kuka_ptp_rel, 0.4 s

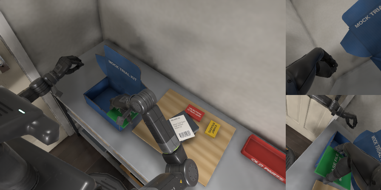R joints 56 24 -42 116 70 -91 -7, 401 -18 117, -1 1 -100, 24 97 1, 96, tips 14 -11 123, 21 106 124, 4 105 125, -13 105 122, -28 100 104. L joints 6 49 -6 112 -7 -7 57, 556 309 134, 84 -22 -50, -48 13 -87, 0, tips 13 -43 122, 21 -51 125, 4 -51 126, -12 -51 122, -28 -53 109. Torso joints 237. Base. Camera 56 -260 856, 54 22 -81, 43 -90 4

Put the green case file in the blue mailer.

R: PTP_REL {A1 4.94, A2 -12.56, A3 -5.14, A4 -14.38, A5 -6.77, A6 2.60, A7 -0.67}
R: GRIP(86.7)
L: PTP_REL {A1 0.02, A2 -0.05, A3 -0.06, A4 0.02, A5 -0.04, A6 -0.05, A7 -0.04}
